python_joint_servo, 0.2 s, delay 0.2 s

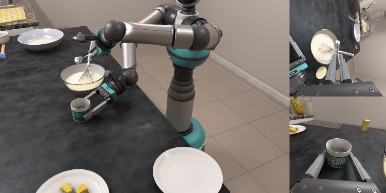R joints 87 -23 -116 47 -156 54 101, 608 229 875, 93 18 -32, 19 -98 0, 68. L joints 117 44 -111 70 -27 67 16, 517 108 1042, 16 -77 -62, -7 -63 77, 9. Torso joints 112. Camera 737 1019 1467, -37 -74 -56, -90 44 1
right.servo_j([1.522, -0.410, -2.018, 0.822, -2.715, 0.948, 1.768])
right.gripper.move(0.068)
left.servo_j([2.047, 0.775, -1.936, 1.227, -0.474, 1.175, 0.279])
left.gripper.move(0.009)
torso.move(0.112)

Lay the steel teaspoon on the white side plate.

right.gripper.move(0.064)
left.servo_j([1.959, 0.798, -1.966, 1.161, -0.209, 1.165, 0.738])
left.gripper.move(0.000)
